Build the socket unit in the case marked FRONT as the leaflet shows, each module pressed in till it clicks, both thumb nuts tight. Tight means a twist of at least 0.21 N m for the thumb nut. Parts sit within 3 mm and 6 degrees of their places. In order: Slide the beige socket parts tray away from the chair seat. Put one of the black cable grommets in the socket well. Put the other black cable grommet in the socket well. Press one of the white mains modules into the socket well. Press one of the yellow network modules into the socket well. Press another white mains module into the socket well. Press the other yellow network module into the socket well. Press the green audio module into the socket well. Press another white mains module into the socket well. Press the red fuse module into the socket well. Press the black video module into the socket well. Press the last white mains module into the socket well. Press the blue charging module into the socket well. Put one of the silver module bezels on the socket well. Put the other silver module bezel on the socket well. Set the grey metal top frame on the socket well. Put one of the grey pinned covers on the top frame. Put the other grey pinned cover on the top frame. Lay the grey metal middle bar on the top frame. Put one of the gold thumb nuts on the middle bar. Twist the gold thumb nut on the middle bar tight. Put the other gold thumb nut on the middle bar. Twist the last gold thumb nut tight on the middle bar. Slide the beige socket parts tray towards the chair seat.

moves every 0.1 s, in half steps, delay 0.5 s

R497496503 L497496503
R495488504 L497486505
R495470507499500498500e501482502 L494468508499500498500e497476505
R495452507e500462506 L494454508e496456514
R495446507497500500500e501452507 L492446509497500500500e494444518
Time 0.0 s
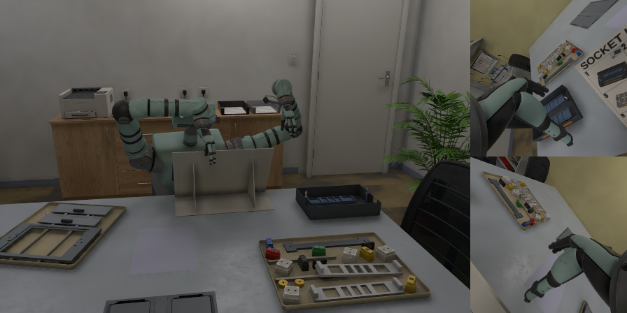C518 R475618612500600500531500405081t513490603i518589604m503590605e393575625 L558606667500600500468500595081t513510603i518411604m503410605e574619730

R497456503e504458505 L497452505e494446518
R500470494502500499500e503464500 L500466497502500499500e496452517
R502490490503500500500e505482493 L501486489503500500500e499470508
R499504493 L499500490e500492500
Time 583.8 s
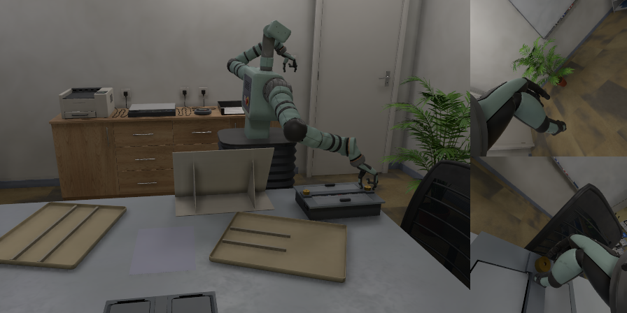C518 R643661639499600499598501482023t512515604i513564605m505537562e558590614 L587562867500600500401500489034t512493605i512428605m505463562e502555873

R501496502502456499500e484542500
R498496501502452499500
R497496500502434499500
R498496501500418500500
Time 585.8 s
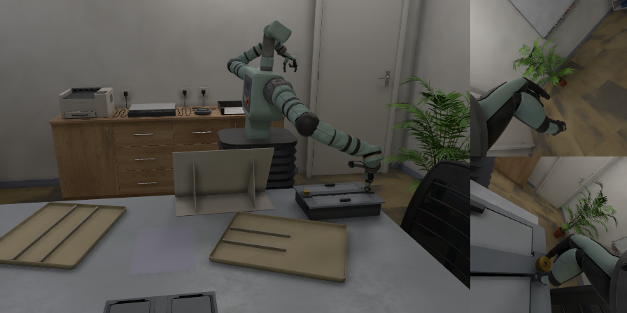C518 R643661639500600500544500590016t513519604i513560605m505537562e569586615 L587562867500600500401500489034t512493605i512428605m505463562e502555873

R500498500500544500500t501503499i500493499
R500498500500542500500t502507498i501489498m500500497
R498498501500544500500t502511497i501488497e500490500
R498498504500550500500t502508498i501492498
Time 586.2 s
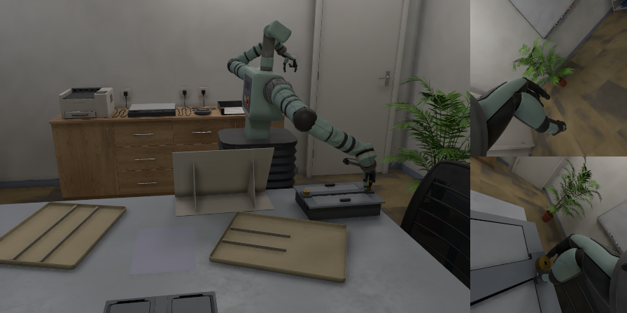C518 R642661639499600499574501567013t512523605i513561605m505537562e566581613 L587562867500600500401500489034t512493605i512428605m505463562e502555873

R497498500500558500500t502509498m500500497
R499498496499564498500t502510497i501492498
R500498494497580500500t503511497i501490498m500500497
R502498496497596500500m500500497
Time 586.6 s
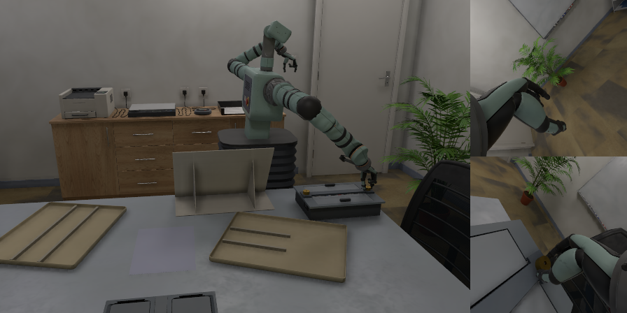C518 R642661639499600499592501539012t512523604i513558605m505537561e569570613 L588562867500600500401500489034t512493605i512428605m505463562e502555873

R500496494497602500500t506510498
R499496498499598498500t507510498m500500498
R500496503497564500500
R502496506497524500500t510510498i501493498m500501498
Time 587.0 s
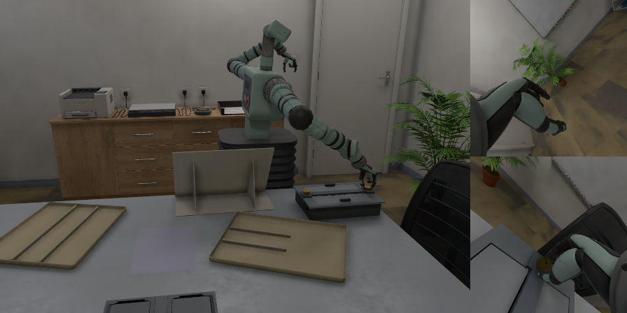C518 R642661640499600500600501495011t510524604i513558605m505537557e562579612 L587562867500600500401500489034t512493605i512428605m505463562e501555873

R504496505498506501500
hold
R504496505
R501498502500500500500
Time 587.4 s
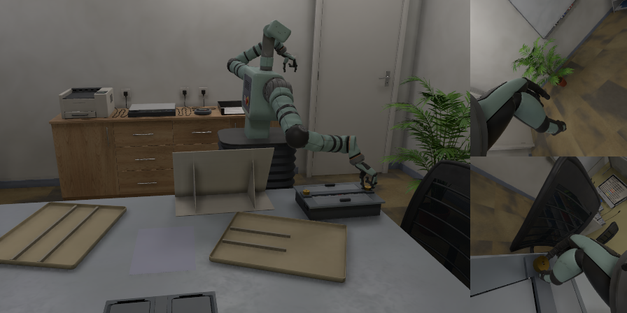C518 R642661638500600501573500432009t507525604i513556605m505537555e560599618 L587561867500600500401500489034t512493605i512428605m505463562e502555873

hold
hold
Rt511509498i500494499
Rt510508498i500495499
